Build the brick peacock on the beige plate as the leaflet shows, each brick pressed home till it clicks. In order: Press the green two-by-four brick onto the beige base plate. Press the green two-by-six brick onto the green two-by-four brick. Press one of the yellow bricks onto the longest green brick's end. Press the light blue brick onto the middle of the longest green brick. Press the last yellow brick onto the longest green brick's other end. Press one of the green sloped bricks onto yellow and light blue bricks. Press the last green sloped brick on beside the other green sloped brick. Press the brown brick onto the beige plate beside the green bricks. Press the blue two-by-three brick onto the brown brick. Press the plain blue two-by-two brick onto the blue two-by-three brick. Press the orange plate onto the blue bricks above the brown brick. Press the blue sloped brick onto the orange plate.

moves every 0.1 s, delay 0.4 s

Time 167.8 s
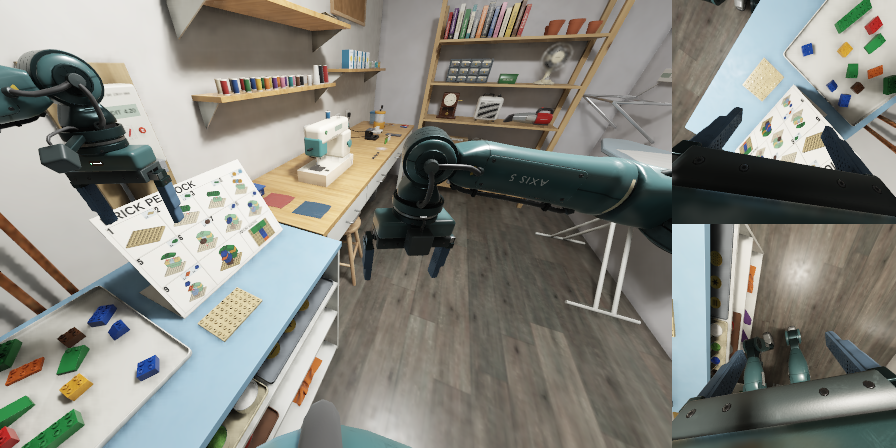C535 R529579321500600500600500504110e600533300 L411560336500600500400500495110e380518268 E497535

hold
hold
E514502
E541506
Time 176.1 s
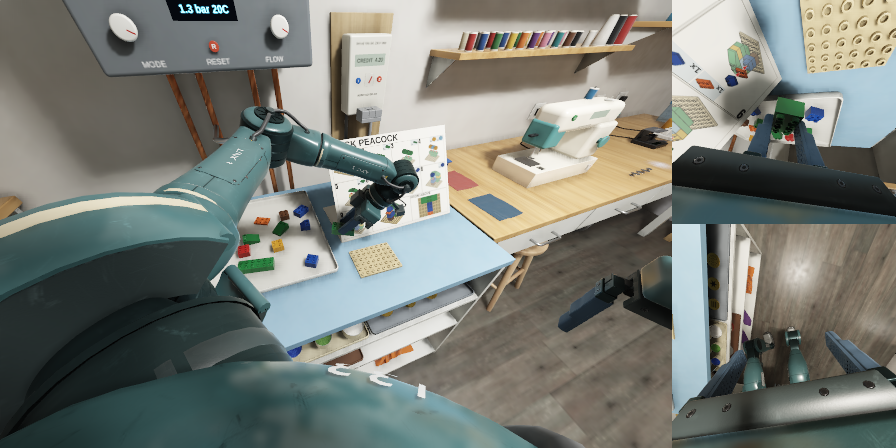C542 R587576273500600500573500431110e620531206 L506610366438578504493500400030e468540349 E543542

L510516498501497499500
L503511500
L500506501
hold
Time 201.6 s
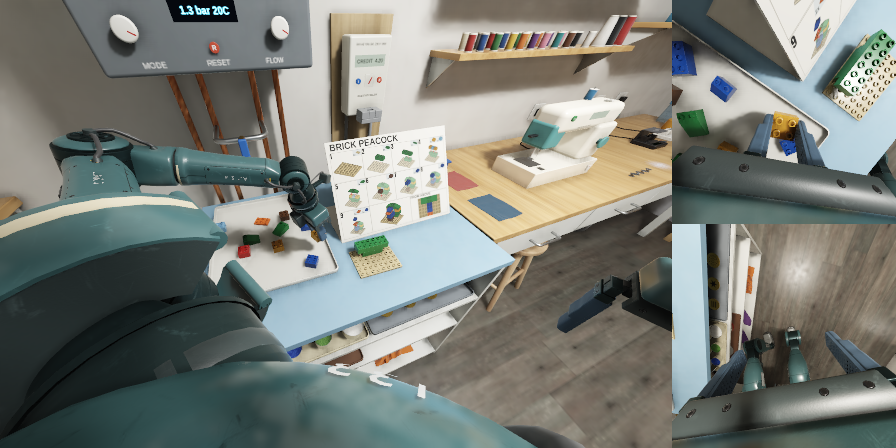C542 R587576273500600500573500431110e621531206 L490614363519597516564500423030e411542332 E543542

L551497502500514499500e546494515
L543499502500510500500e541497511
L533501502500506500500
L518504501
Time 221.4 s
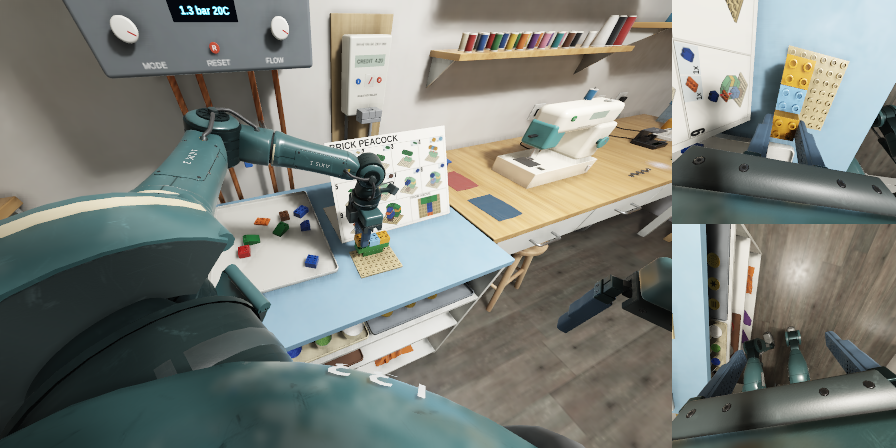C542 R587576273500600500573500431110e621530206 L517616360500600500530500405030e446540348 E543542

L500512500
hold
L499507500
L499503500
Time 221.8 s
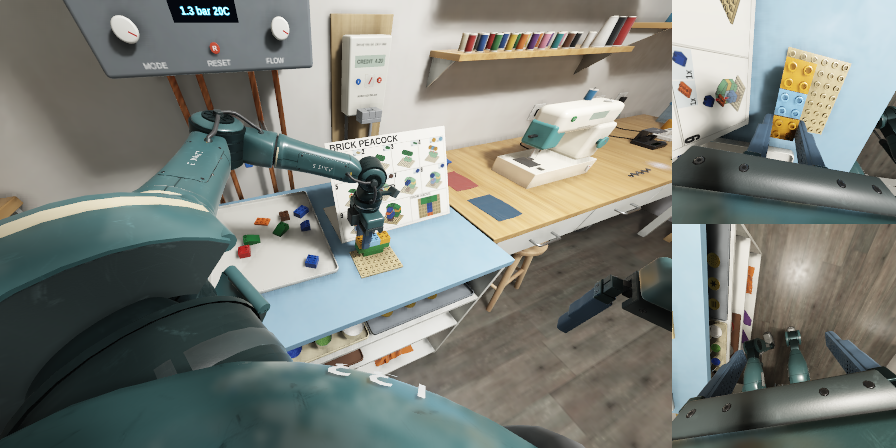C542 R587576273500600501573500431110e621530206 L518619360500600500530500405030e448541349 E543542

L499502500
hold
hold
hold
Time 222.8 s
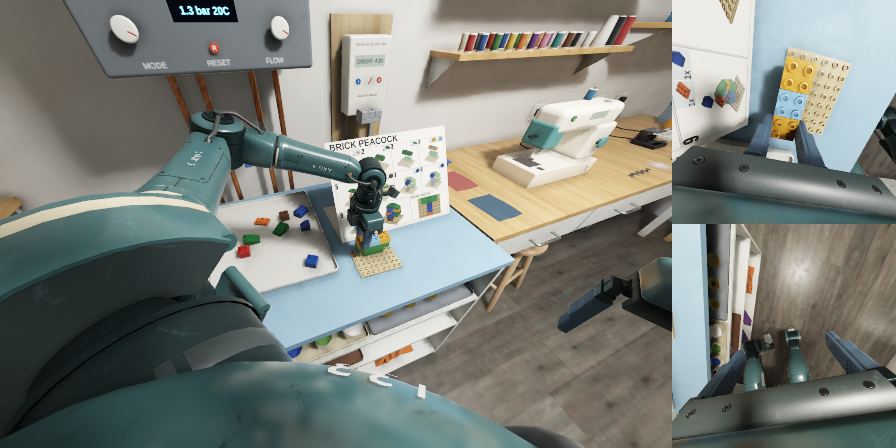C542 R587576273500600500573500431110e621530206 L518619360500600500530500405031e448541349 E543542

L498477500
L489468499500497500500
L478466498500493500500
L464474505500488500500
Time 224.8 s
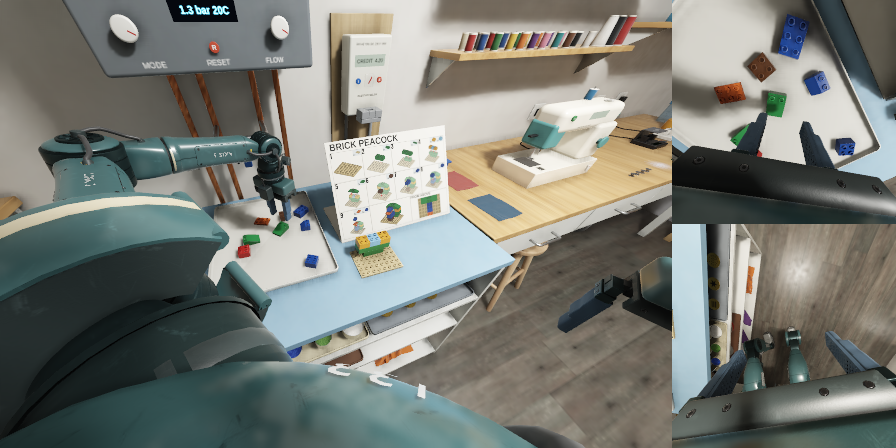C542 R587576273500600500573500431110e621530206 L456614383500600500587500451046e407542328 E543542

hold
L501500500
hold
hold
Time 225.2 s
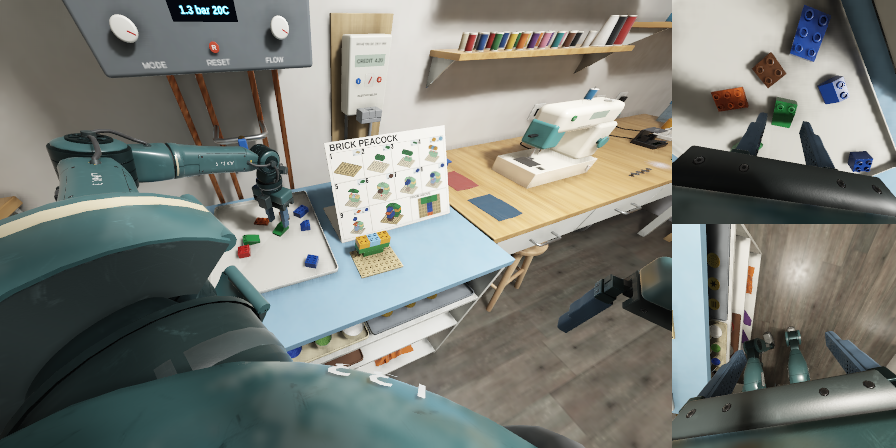C542 R587576273500600500573500431110e621530206 L454621384500600500588500452046e408543329 E543542

hold
L500509501
L500518501
L500519501
L500514501
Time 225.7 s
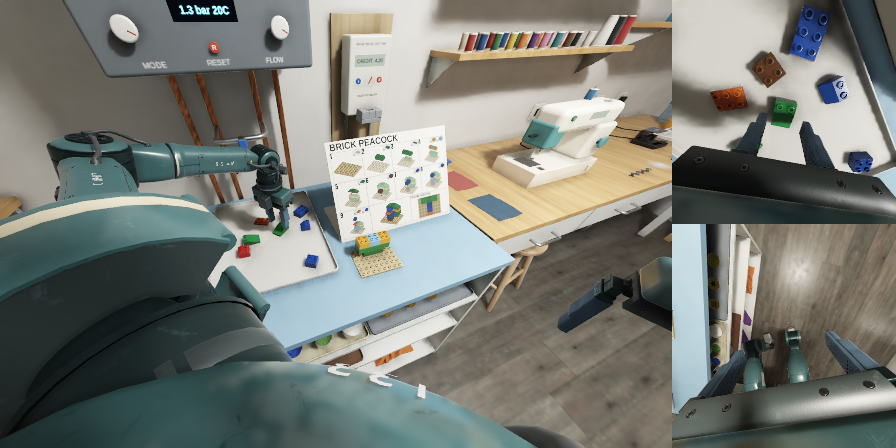C542 R587576273500600500573500431110e621530206 L454621384500600500588500452046e408543329 E543542

L500508500
hold
hold
L500499500500500500460
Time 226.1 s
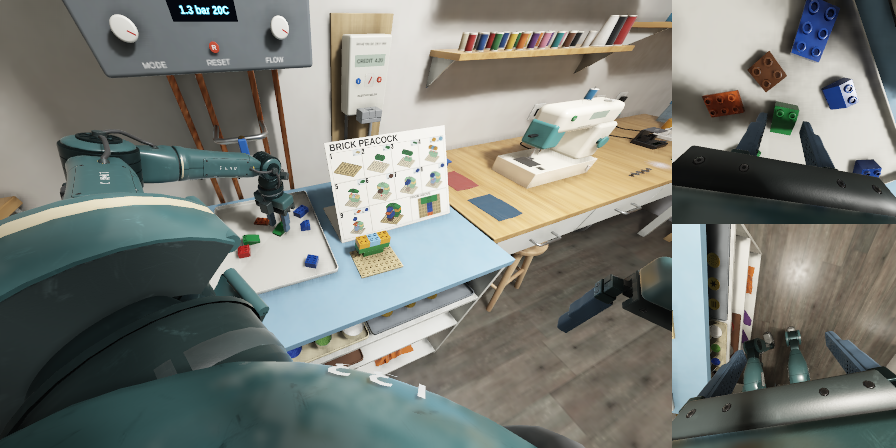C542 R587576273500600500573500431110e621530206 L454627384500600500588500452046e410543330 E543542

L500499500500500500460
L500500500500500500460
L500500500500500500466
hold
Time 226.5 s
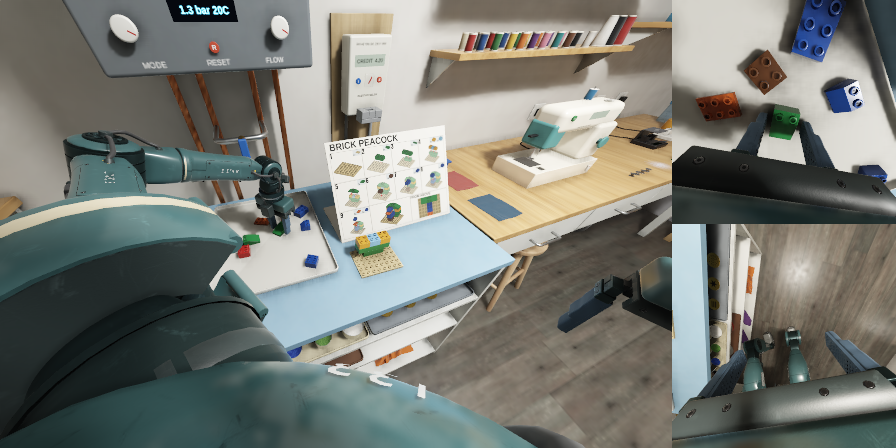C542 R587576273500600500573500431110e621530206 L454629384500600500588500452046e411543331 E543542

hold
L500498500
L500488500
L502476500
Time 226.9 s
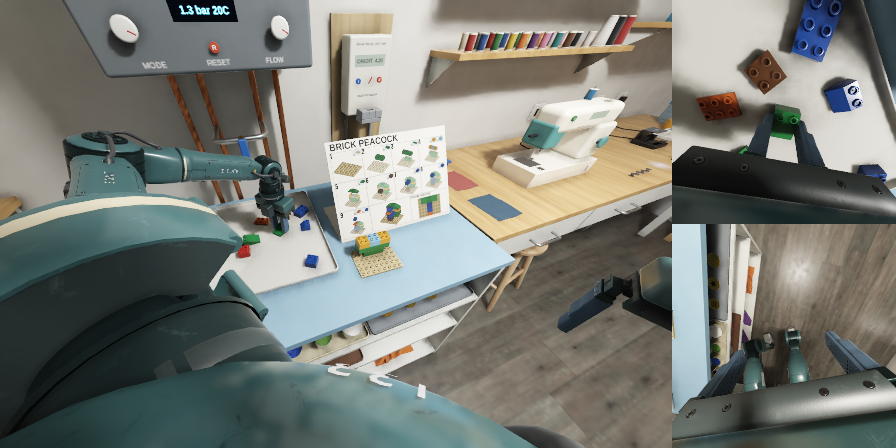C542 R587576273500600500573500431110e621530206 L454629384500600500588500452030e411543331 E543542

L509463497500502500500
L517455494500504500500
L526455490500508500500
L534461487500511500500
L541469485500514501500
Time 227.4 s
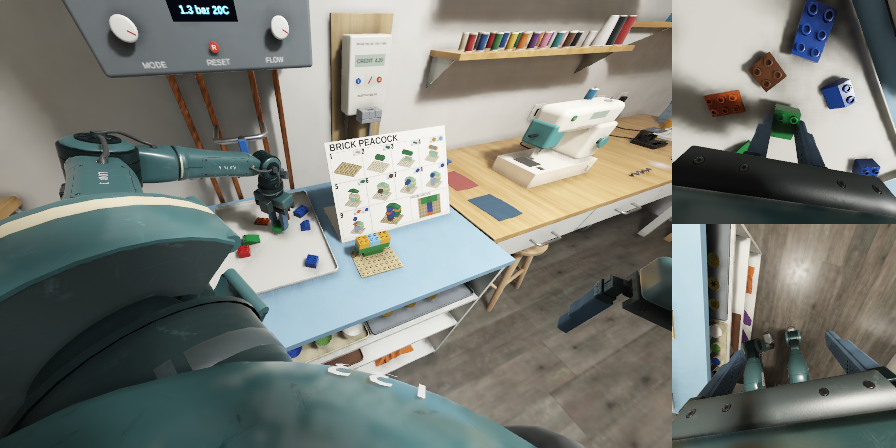C542 R587576273500600500573500431110e621530206 L454623384500600500588500452030e409543330 E543542

Re499500500 L545475484499516500500e519491516
L548481483499517500500
L550485483500517500500
L551493481500518500500
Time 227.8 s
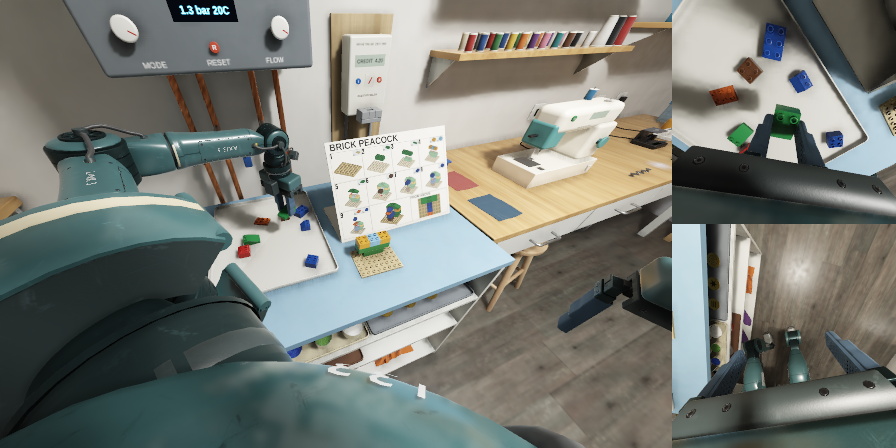C542 R587576273500600500573500431110e621530206 L465606380500600501582500443030e409541330 E543542

L552497481500519500500
L551503481500518500500
L550508482500517499500
L548516483499517499500e540496514
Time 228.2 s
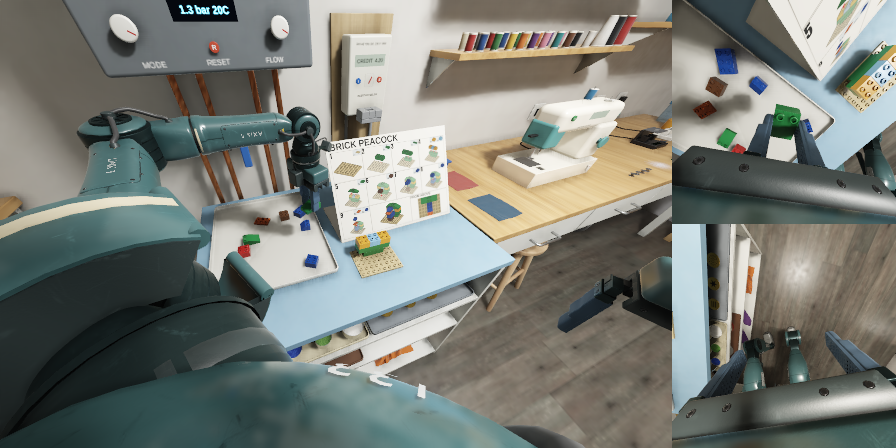C542 R587576273500600500573500431110e621530206 L484597373500600500566501425030e419538337 E543542

L543522485500515500500
L530526489500509500500
L517527494500504499500
L506521498
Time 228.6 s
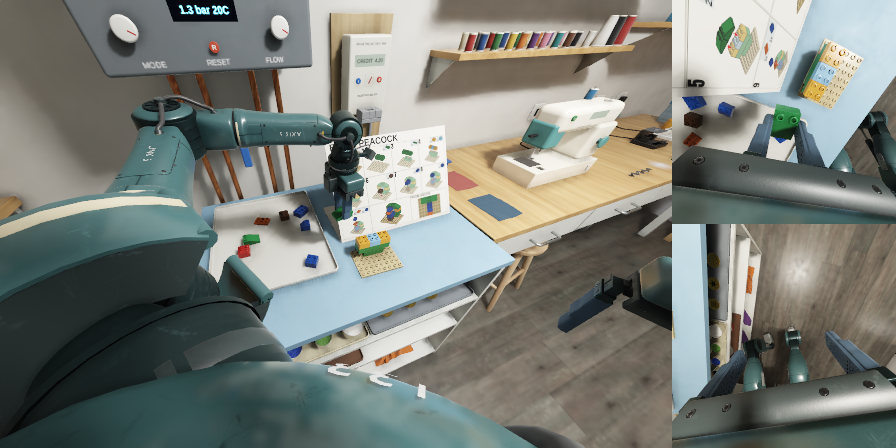C542 R587576273500600500573500431110e621530206 L506597365500600501543501410030e435535345 E543542

L501513499
L500505500
hold
hold
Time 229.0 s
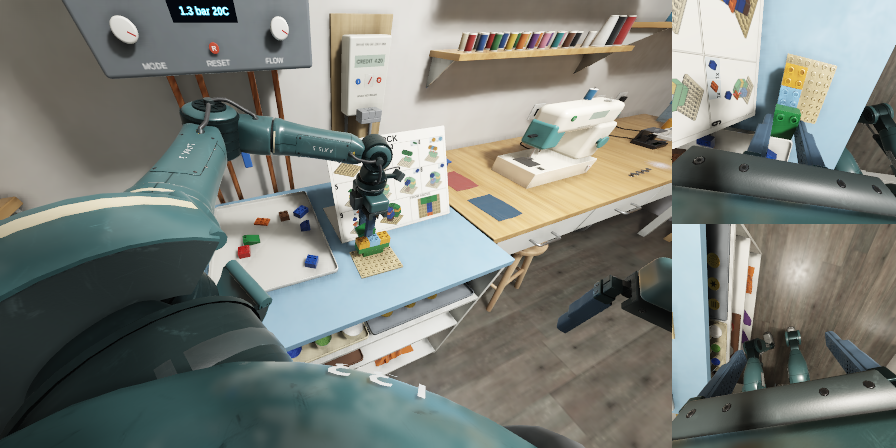C542 R587577273500600500573500431110e620530206 L520608360500600500529500404030e448537348 E543542

hold
hold
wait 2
L501501500500499500500
L501503501
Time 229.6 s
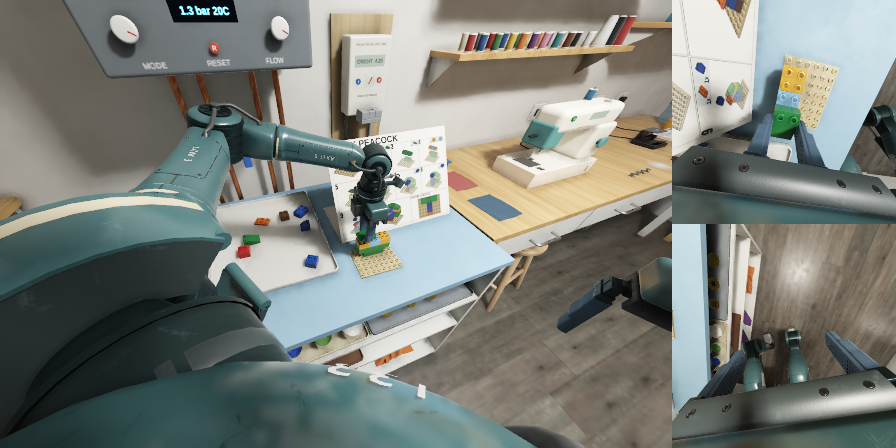C542 R587576273500600500573500431110e621530206 L520611360500600500529500404030e448538349 E543542

L501504501
L500504500
L499503499
L499504499
L499509500
L500514500
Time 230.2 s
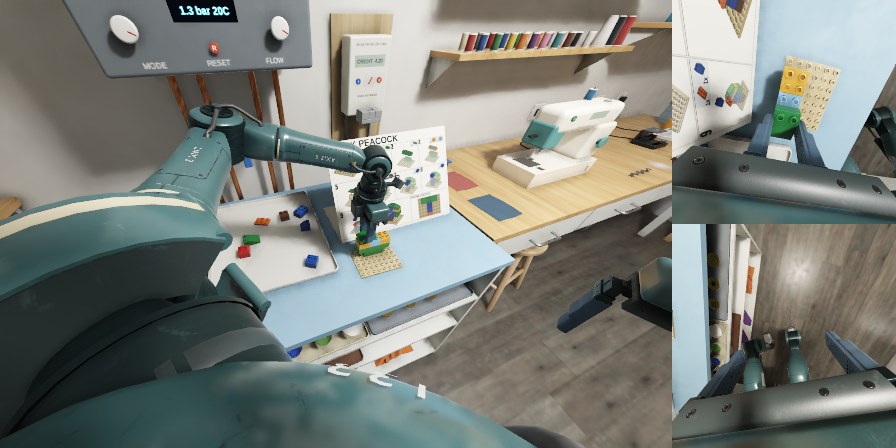C542 R587576273500600500573500431110e621530206 L520612360500600500530500405030e449538349 E543542

L500515500
hold
L500509500
L499503500
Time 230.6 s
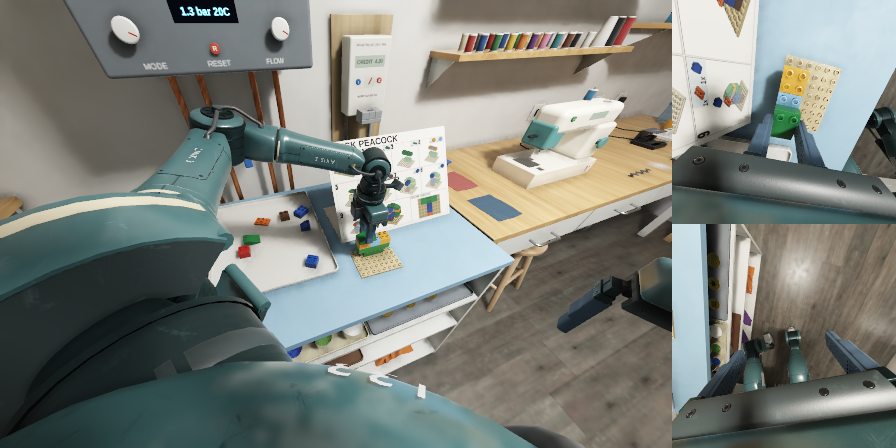C542 R587576273500600501573500431110e621530206 L520614361501600501530500405030e449539349 E543542

L500502500
hold
hold
hold
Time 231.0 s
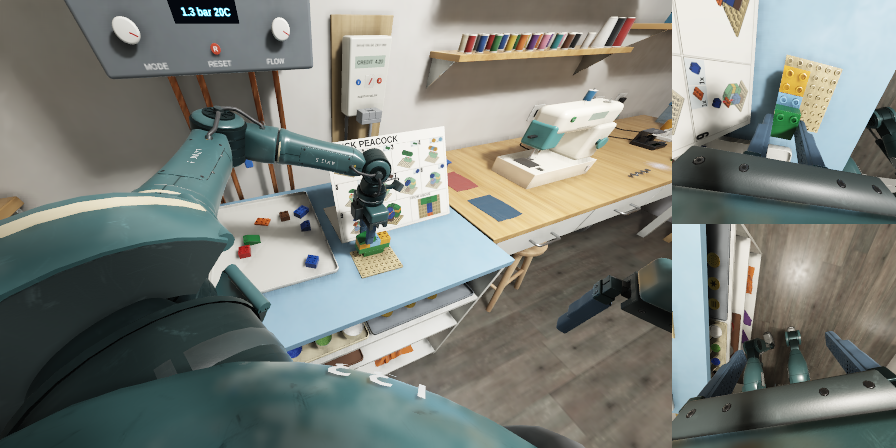C542 R587577273500600501573500431110e621530206 L520614361500600500530500405030e449539349 E543542

L500502500500500501510
L500502500500500501509
hold
hold
L499498500
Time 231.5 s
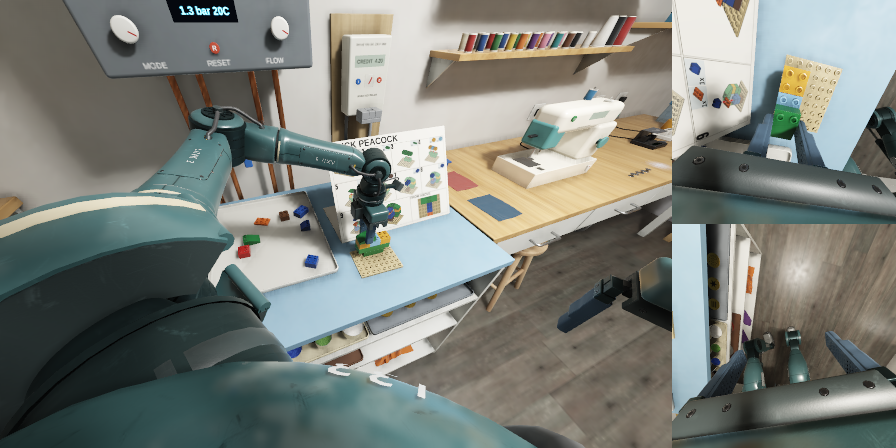C542 R587576273500600500573500431110e621530206 L520614360500600500530500405030e449539349 E543542

L499489500
L495479500
L479478503
L462482506500499500500
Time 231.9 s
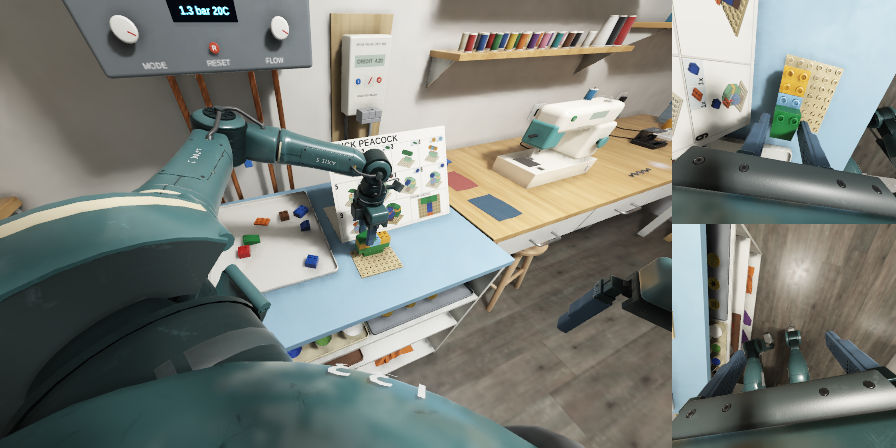C542 R587576273500600500573500431110e621530206 L520614360500600500530500405039e449539349 E543542

L451488507
L448493507500499500500
L448497508500499500500
L448498508
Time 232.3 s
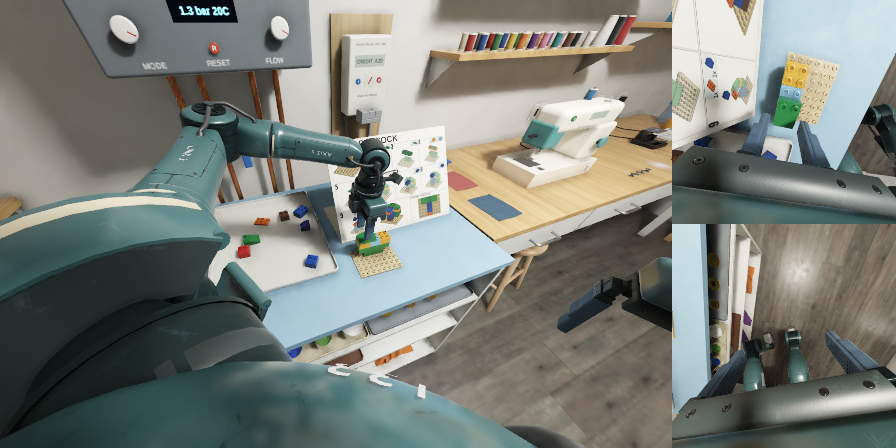C542 R587577273500600500573500431110e620530206 L516608361499600500530501405039e444537348 E543542

L448500508500499500500
L447502507
L448504507500499501500
L449505507
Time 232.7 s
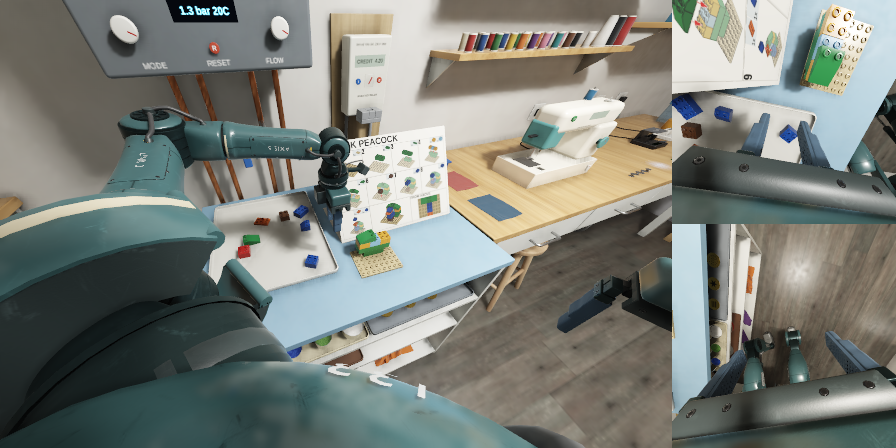C542 R587576273500600500573500431110e621530206 L495604364500600500532500405039e425538340 E543542

L448507508500499500500e474508471
L449509508e477510472
L449512508500499500500e480509474
L451516507500499501500e485507478
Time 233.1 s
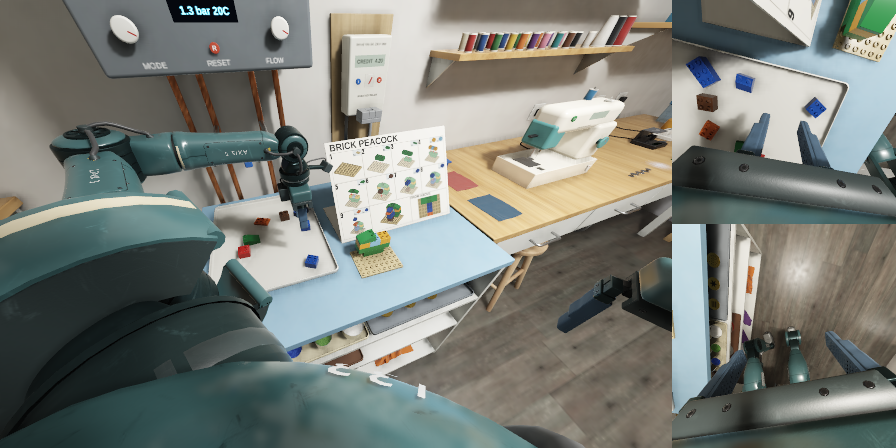C542 R587576273500600500573500431110e621530206 L473604367500600500533500406039e409541329 E543542

L455521506
L464523506500499500500
L476524504
L488521502
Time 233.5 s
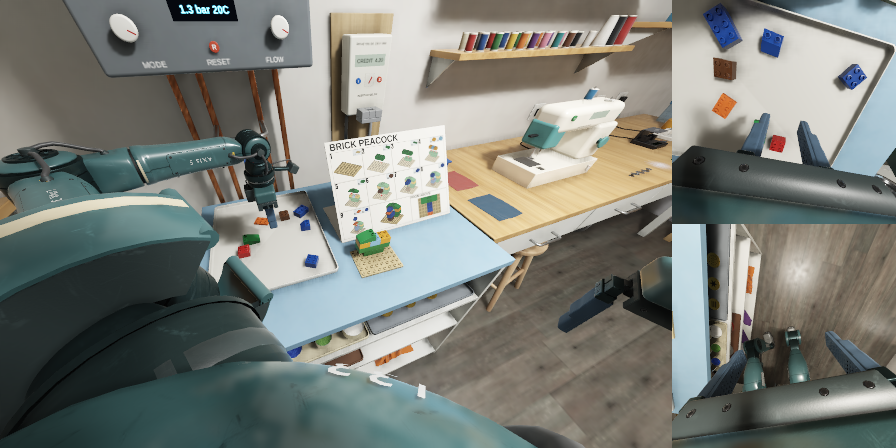C542 R587576273500600500573500431110e621530206 L452608370501600500534500406039e398545318 E543542

L496513501
L499506500
hold
hold
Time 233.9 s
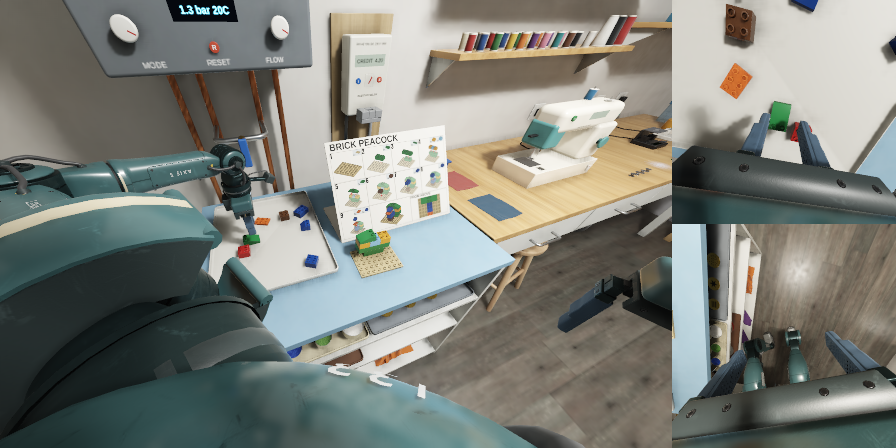C542 R587576273500600500573500431110e621530206 L436617372500600500535500406039e395546312 E543542

hold
L500510501
L500520501500499500500
L500521501
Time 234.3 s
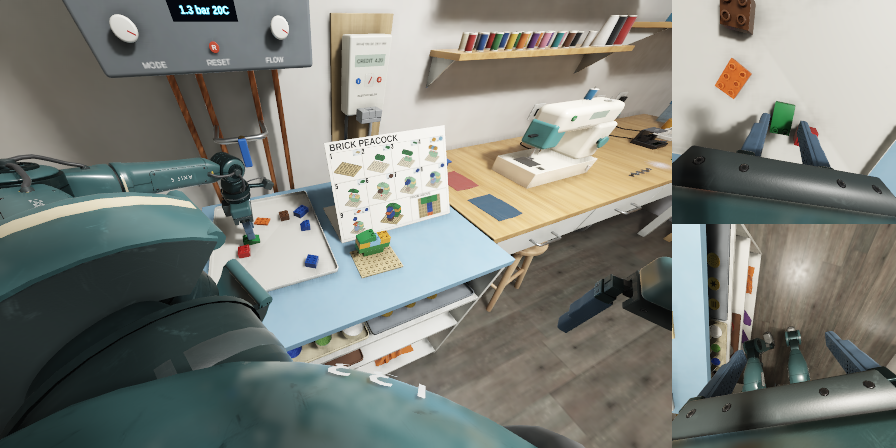C542 R587576273500600500573500431110e621530206 L435621372500600500535500406039e395546312 E543542

L501515500
L500508500
hold
hold
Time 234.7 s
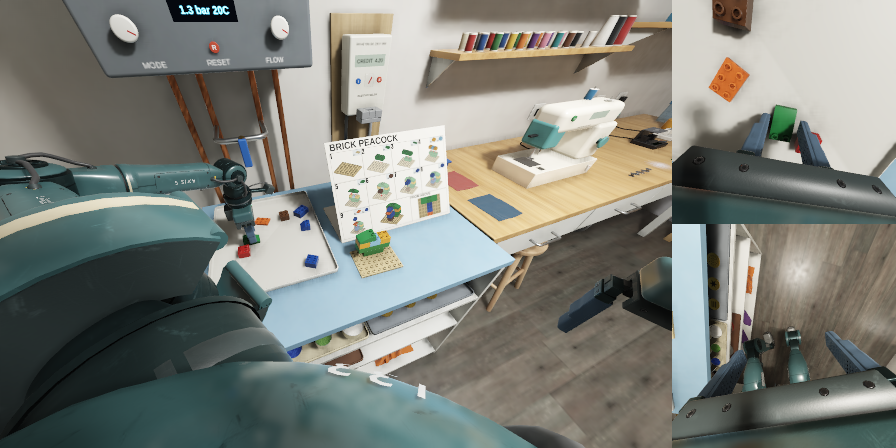C542 R587576273500600500573500431110e621530206 L435626373500600500536500407039e396545314 E543542

L500499500500500500461
hold
L500500500
hold
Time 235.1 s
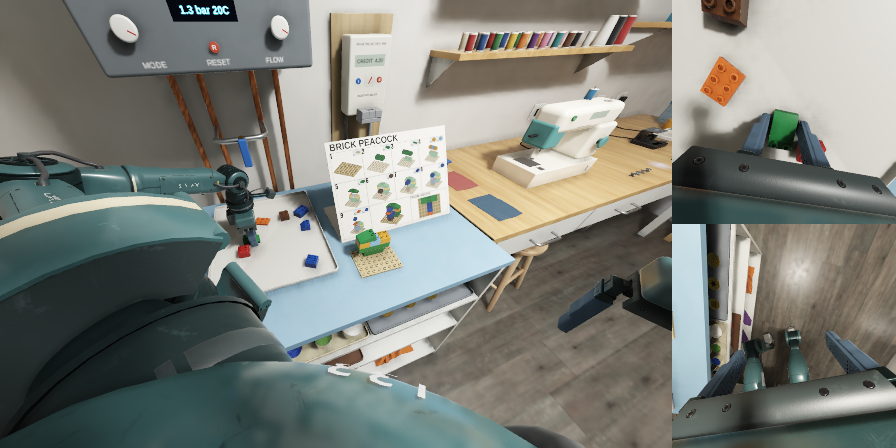C542 R587576273500600500573500431110e621530206 L435629373500600500536500407039e397545315 E543542

L501499500
L502489499e498504496
L506478499
L518471498
L531470497
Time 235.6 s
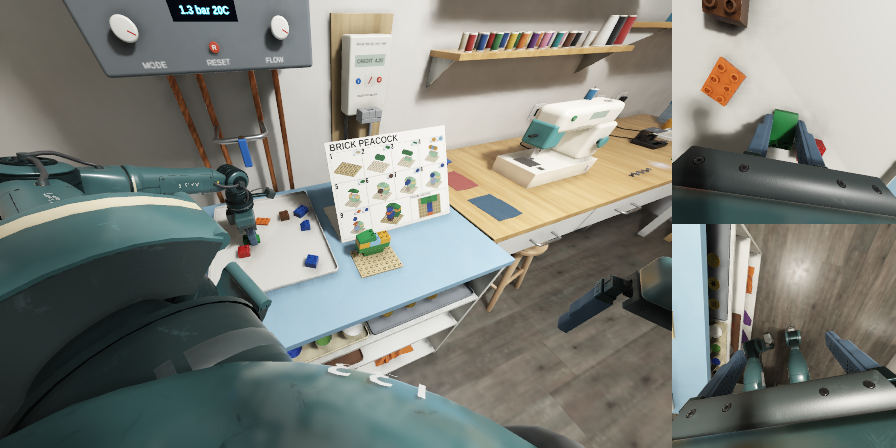C542 R587576273500600500573500431110e621530206 L435629373500600500536500407031e397545315 E543542

L542474497500501500500
L547479496
L551483496499501500500
L551487496499501500500
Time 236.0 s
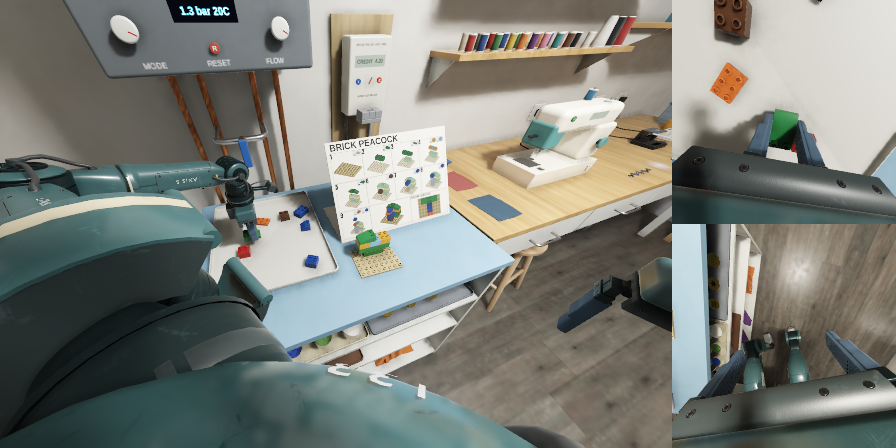C542 R587576273500600500573500431110e621530206 L438622372500600500536500407031e396546314 E543542

L551490496500502500500
L551491496
L552492495
L553494495500501500500
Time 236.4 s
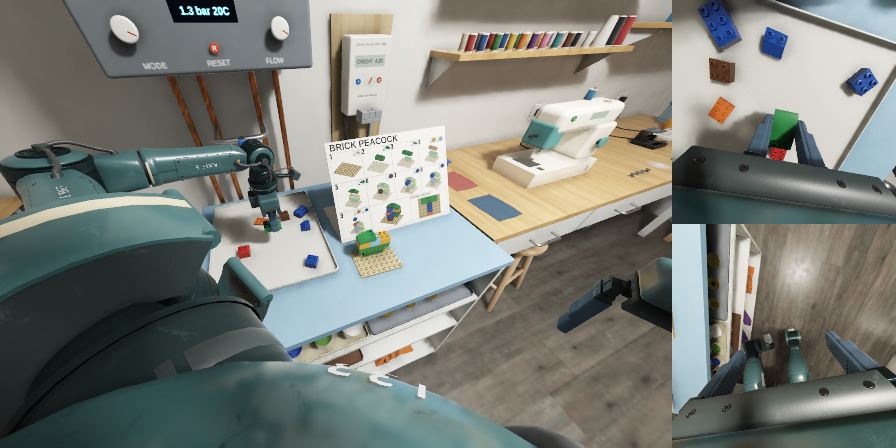C542 R587577273500600500573500431110e621530206 L457612371500600500535500406031e402544322 E543542

L552495496e538490524
L552496496500501499500e540488522
L552496496500501499500
L552497496500501500500
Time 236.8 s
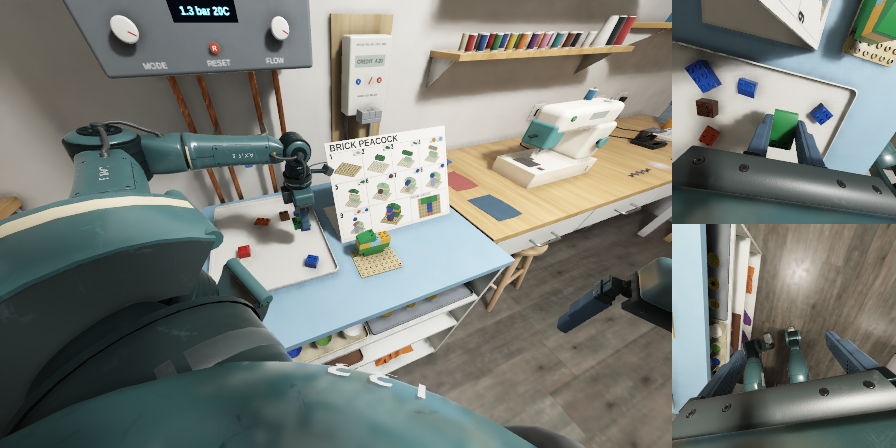C542 R587576273500600500573500431110e621530206 L479608369500600500533500406031e414540334 E543542

L553498496500501500500
L552499496
L551499496500501499500
L548501496500502499500
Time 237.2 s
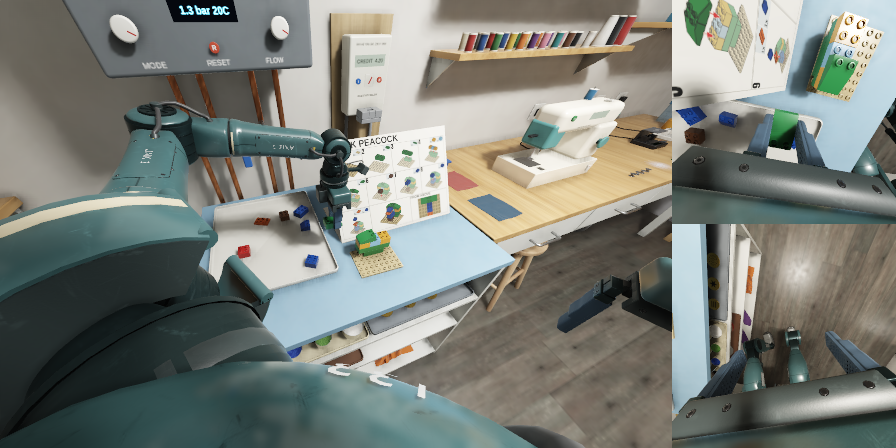C542 R587576273500600500573500431110e621530206 L501606367500600500532500405031e432536344 E543542

L536508497
L521513498
L509514499
L502510500
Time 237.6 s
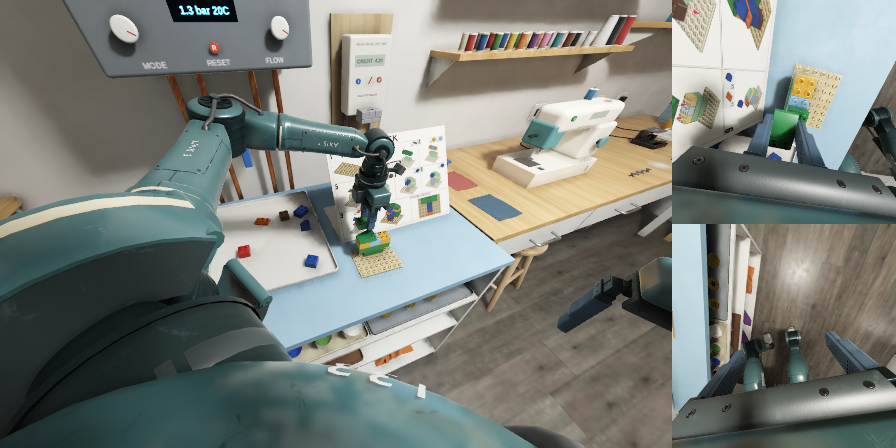C542 R587576273500600500573500431110e621530206 L523605366499600500531500405031e452535349 E543542

L500506500
hold
hold
hold
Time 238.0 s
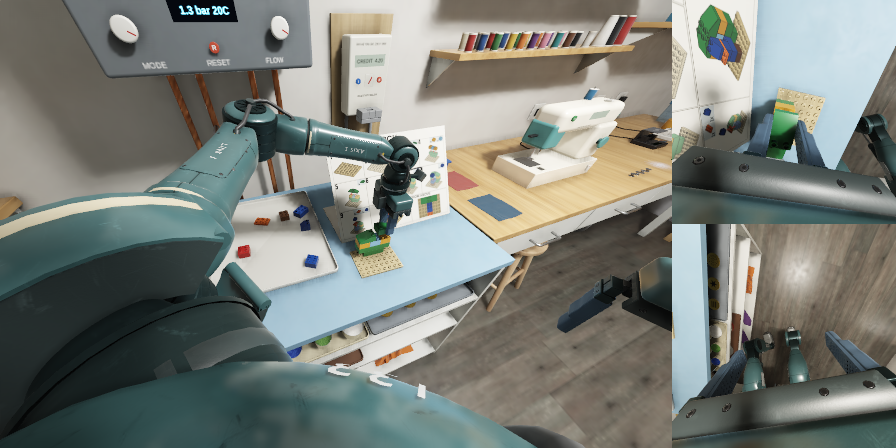C542 R587576273500600500573500431110e621530206 L534610365500600500530500404031e463537349 E543542

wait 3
L498500500
L496502500
L496504500500499500500
L498507500
L499510500
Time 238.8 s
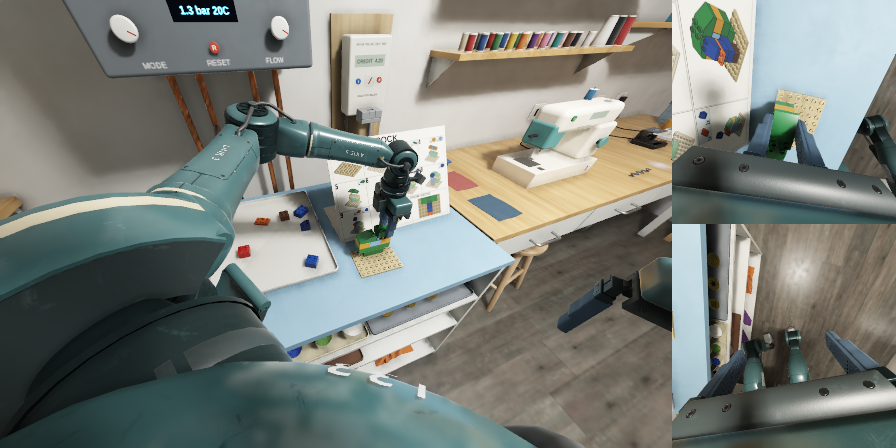C542 R587576273500600500573500431110e621530206 L534611365500600500530500404031e463538350 E543542

L500513500
L500512500
L500512500
L500505500
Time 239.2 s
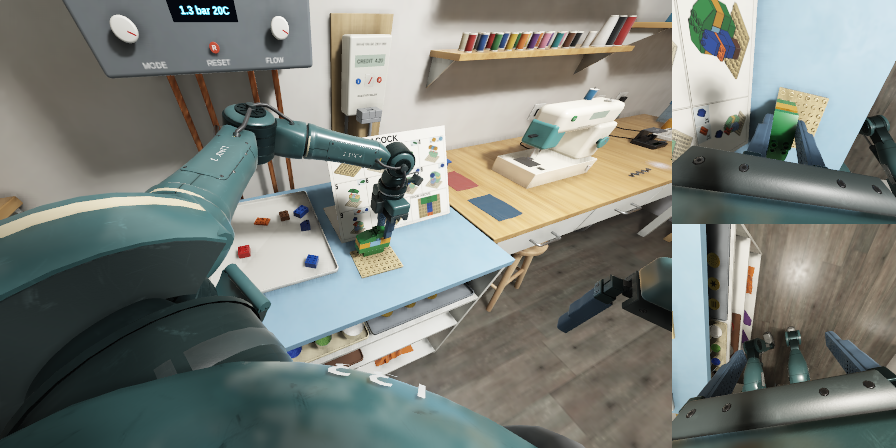C542 R587576273500600500573500431110e621530206 L533613364500600500530500405031e462538350 E543542

L500500500
L500499500
Le502496500
hold
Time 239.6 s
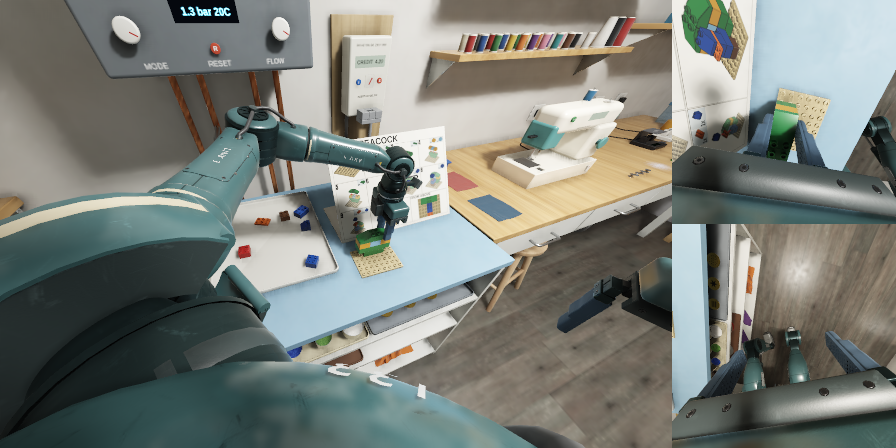C542 R587576273500600501573500431110e621530206 L533614365500600500530500405031e463539350 E543542

hold
L500499500
L500499499500500500510
L500499499500500500508
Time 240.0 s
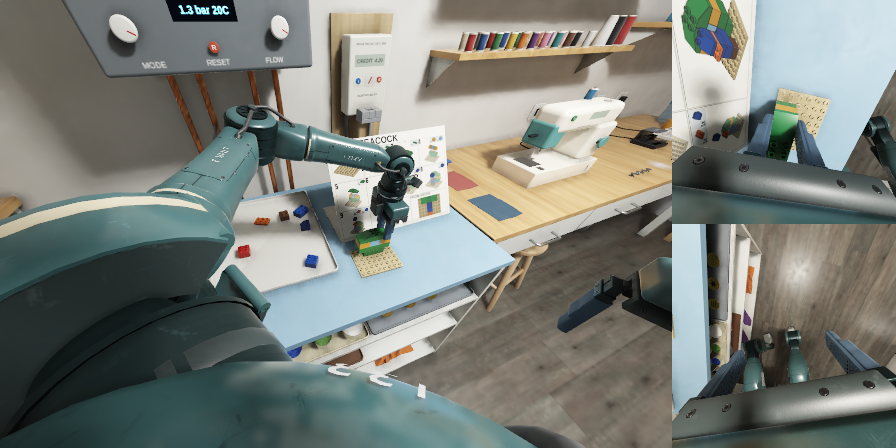C542 R587576273500600500573500431110e621530206 L533614365500600500530500405031e463539350 E543542

hold
hold
L499498501
L499489500
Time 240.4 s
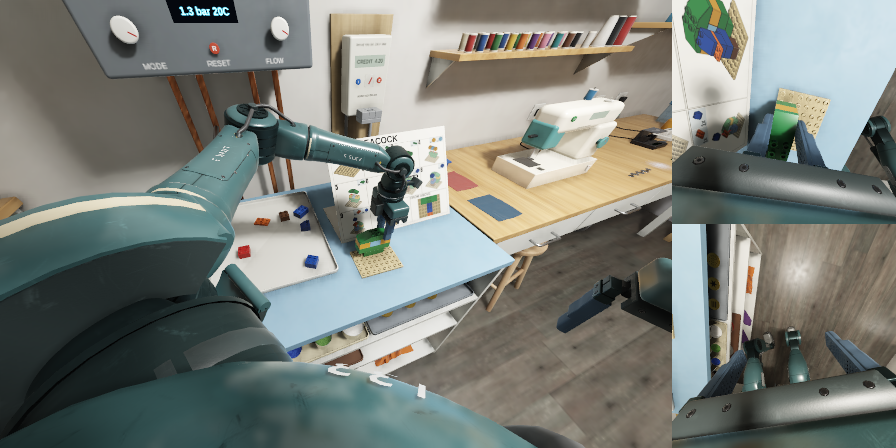C542 R587577273500600500573500431110e621530206 L533614364500600500530500405035e463538350 E543542

L496479499500502500500
L482477497500511501500
L467481496500520502500
L459488496500527503500
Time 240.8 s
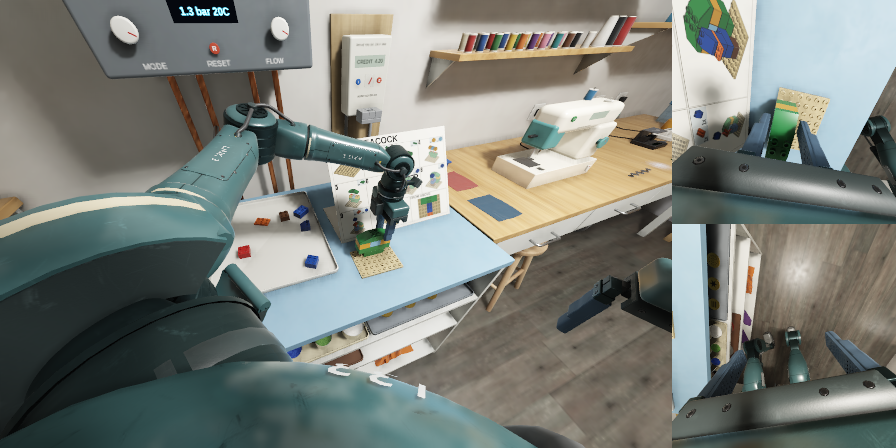C542 R587577273500600500573500431110e621531206 L533613364500600500530500405039e462538350 E543542

L457494497500530503500
L456498499500531503500
L456500502500531503500
L455501504501531504500
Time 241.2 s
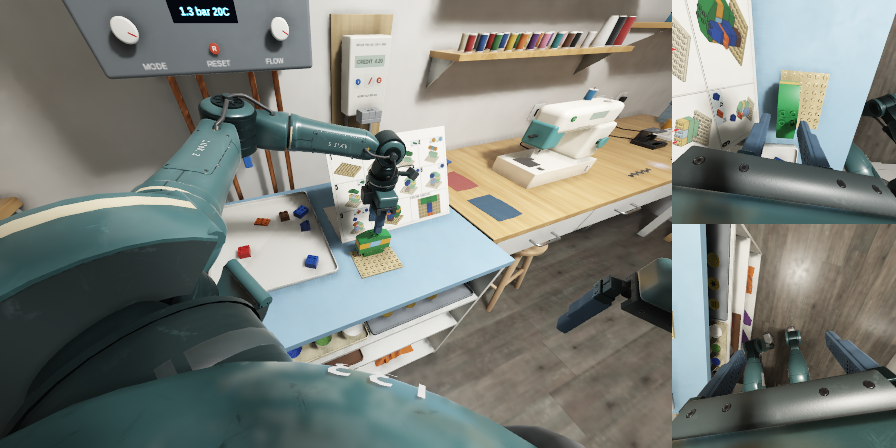C542 R587577273500600500573500431110e621531206 L524605363499600500511501401039e455535349 E543542

L454503507501531504500
L452506511501531503500
L452508514502531502500
L452510518502529502500
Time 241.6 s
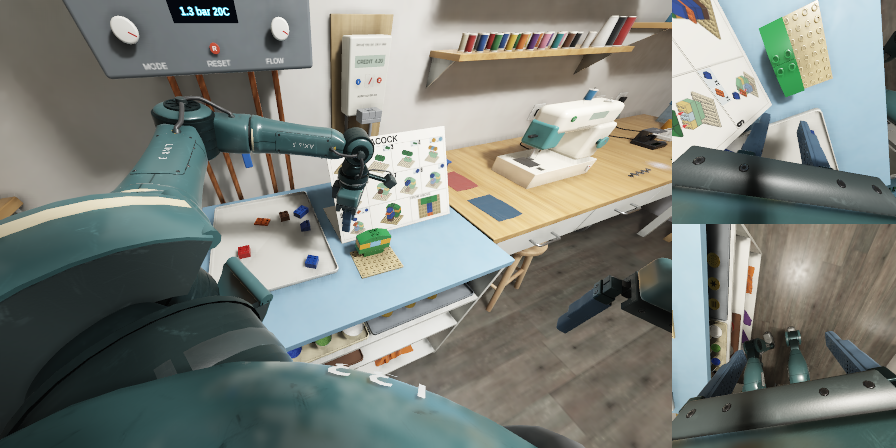C542 R587577273500600500573500431110e621531206 L505604363495600502466500406039e438535346 E543542

L454511522502527503500
L457513528502523502500
L461514531502520501500
L464515535501517501500
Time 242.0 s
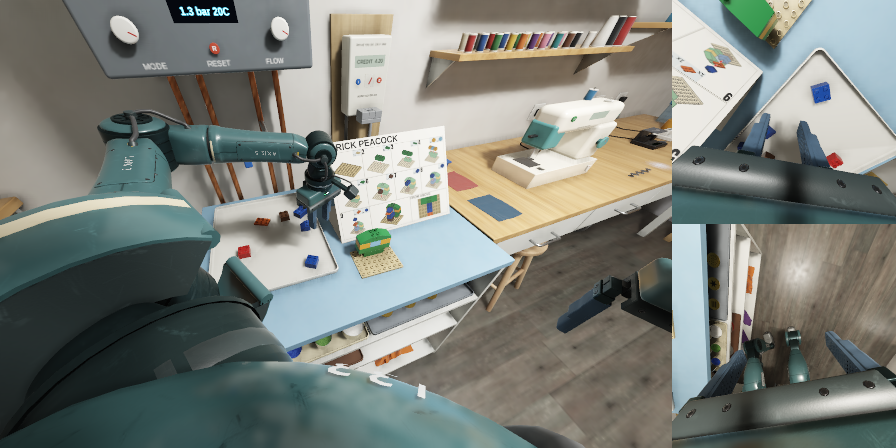C542 R587577273500600500573500431110e621531206 L485606368494600508429501430039e422539339 E543542

L468516538501513501500
L473516538501507501500
L478516537
L485513530
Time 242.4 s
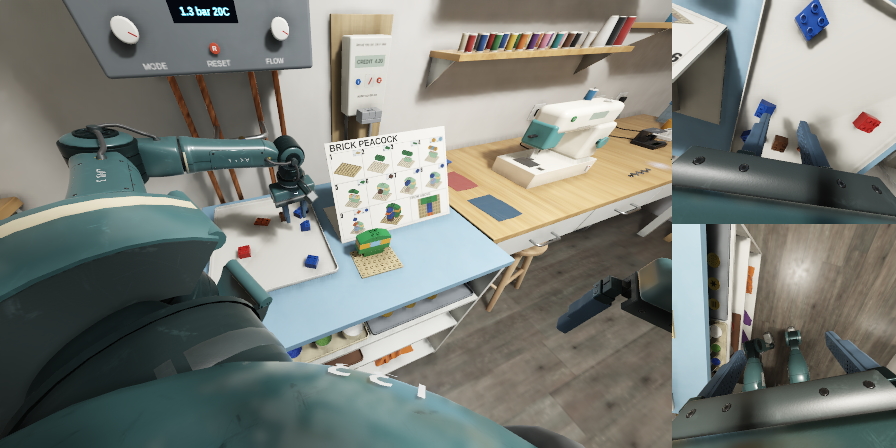C542 R587577273500600500573500431110e621531206 L467612380495599512410500456039e411541331 E543542

L490510522
L496505512
L499503504
hold
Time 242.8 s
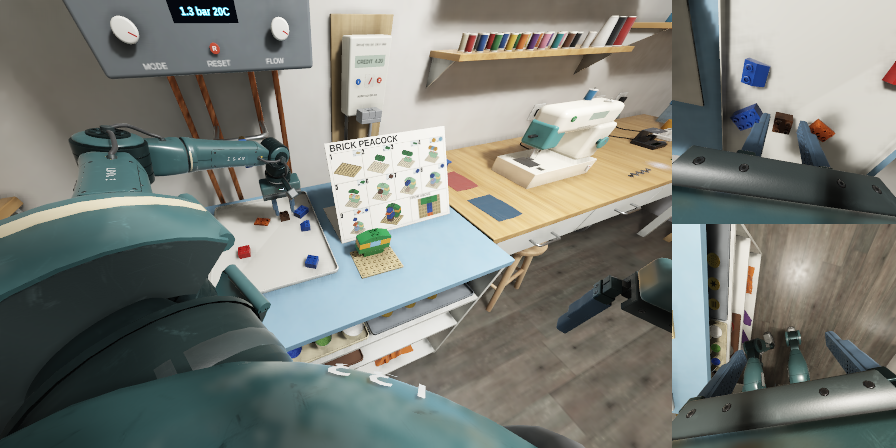C542 R587577273500600500573500431110e621531206 L456619396495599513407500464039e413542333 E543542

hold
L500500500
hold
L500501500
